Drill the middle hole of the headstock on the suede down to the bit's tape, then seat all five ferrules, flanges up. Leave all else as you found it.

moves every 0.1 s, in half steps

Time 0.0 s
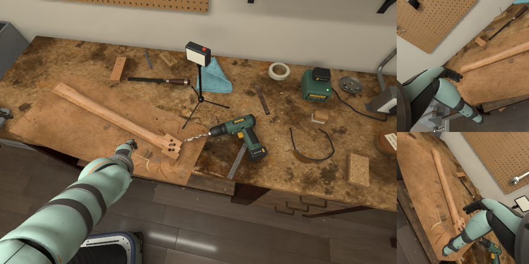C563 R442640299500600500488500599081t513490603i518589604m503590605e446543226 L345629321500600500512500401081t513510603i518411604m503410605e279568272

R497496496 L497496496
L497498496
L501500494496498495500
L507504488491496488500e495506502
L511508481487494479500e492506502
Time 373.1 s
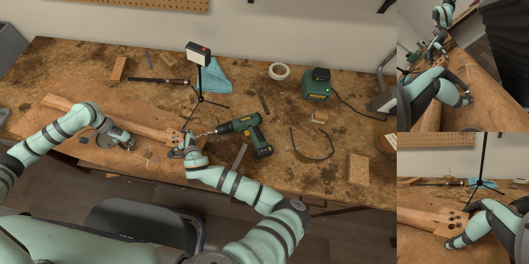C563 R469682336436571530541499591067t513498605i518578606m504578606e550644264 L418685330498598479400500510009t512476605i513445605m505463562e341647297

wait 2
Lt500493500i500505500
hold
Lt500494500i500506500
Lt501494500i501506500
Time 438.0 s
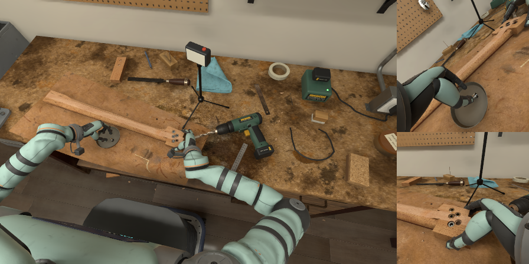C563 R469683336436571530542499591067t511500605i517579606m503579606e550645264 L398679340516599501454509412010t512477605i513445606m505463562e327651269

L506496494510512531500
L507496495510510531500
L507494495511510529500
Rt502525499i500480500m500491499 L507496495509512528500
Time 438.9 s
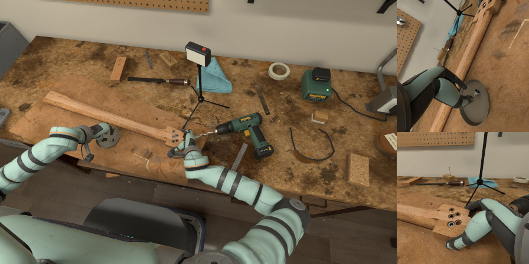C563 R469682336436571530542499591066t511499604i518579606m502578606e550645264 L399678340484598513442501419009t512476605i513445606m505463562e331651278

hold
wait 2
L501510498
L502522497499502502500
L502520497
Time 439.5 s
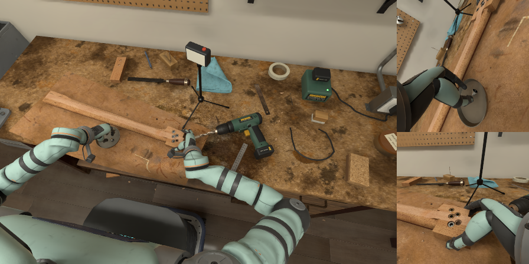C563 R469683336436571530542499591066t511499604i518579606m502578606e550645264 L399681340483598512441500419009t512476605i513445606m505463562e331652277

L501514498
L501510498
Rt503526500i499481500m501492499 L499508497
L499504497
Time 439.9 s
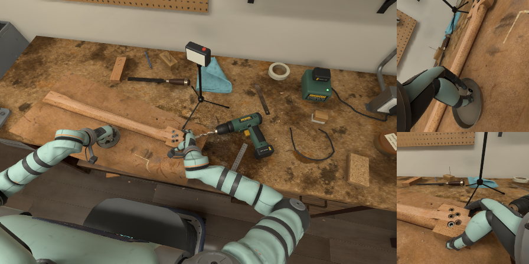C563 R469682336436571530541499591066t511499604i518579606m502578606e550645264 L399684340483598512441500419009t512476605i513445606m505463562e332653276

hold
hold
Lt500497500i500503500
Lt500495500i500505500
Lt500495500i500505500
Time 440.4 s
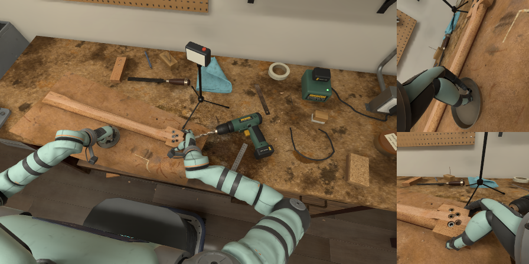C563 R469682336436571529541499591067t512499605i517579606m502578606e550644264 L399684340483598512441500419004t512473605i513448606m505463562e332653276

Lt500495500i500505500
Lt500495500i500505500
Lt500495500i501506500
Lt501498499i501503499
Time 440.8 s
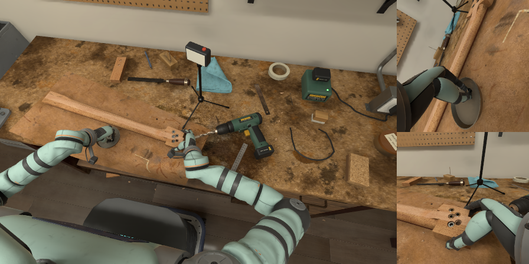C563 R469682336436571529541499591067t512499605i518579606m502578606e550644264 L399684340483598512441500419000t512469605i513451607m505463562e332653276

L501498498i501503498m500500499
Li500504498m500500498
Lt500498499i500502498
hold
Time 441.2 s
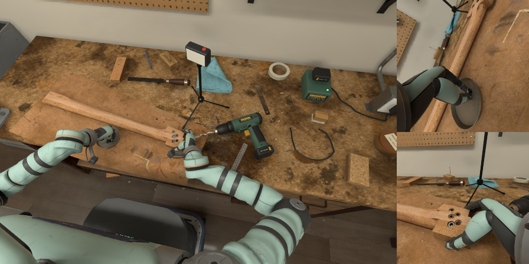C563 R469682336436571529541499591067t512499605i517579606m502578606e550644264 L399685340483598512441500419000t513470604i513453605m505463561e332653276

hold
hold
L499498497
L499500497
Rt501526499m502492499 L501502498
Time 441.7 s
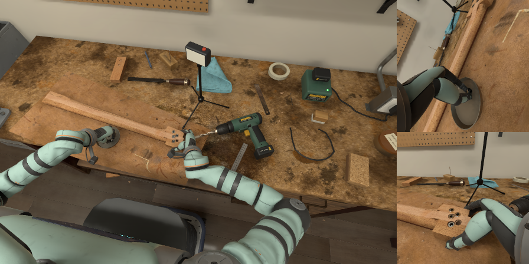C563 R469682336436571529541499591067t512499605i518579606m502578606e550644264 L399685340483598512441500419000t513470604i513452605m505463561e332653276

L501502498
L499504497
hold
hold
hold
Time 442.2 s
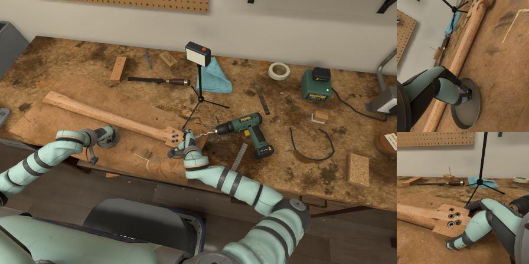C563 R469682336436571530541499591066t511499604i518579606m503578606e550645264 L400685340483598512441500419000t512470604i513453605m505463561e332653276

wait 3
L498500499
L498496499
L499490497
L499484497
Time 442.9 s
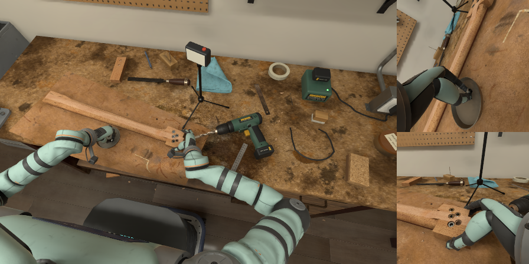C563 R469683336436571530541499591066t511499604i518579606m503578606e550645264 L399684340483598512441500419000t512470604i513453605m505463561e332653276

L499480497
L499478497
L501476498i500502500m500500499
L501478498i500501500
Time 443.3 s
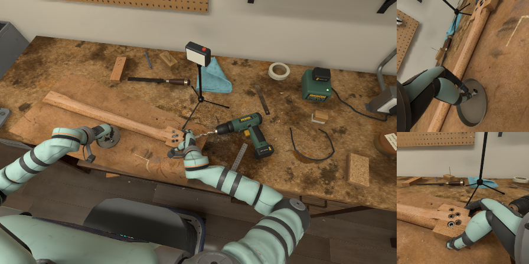C563 R469682336436571530541499591066t511499604i518579606m503578606e550645264 L399680340483598512441500419000t513468604i514454605m505463560e331651278

L499486497t500497501i500502501m500500502
Li500503501
Lt500496501i501504500
Rt503526500 Lt500498499
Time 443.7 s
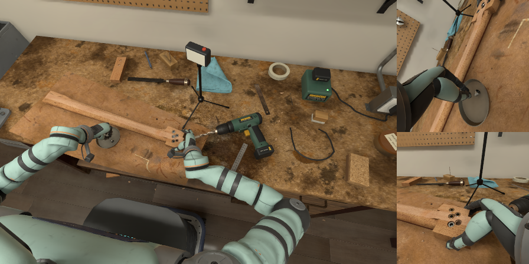C563 R469682336436571530541499591066t511500604i518579606m503578606e550645264 L399679340483598512441500419000t513466605i514456606m505463562e331651279

Lt500497499i500505499m500500499
Lt500497499i500503499
Lt500496499i500503499
R499496497 Lm500500499
Lt500500499i500499500
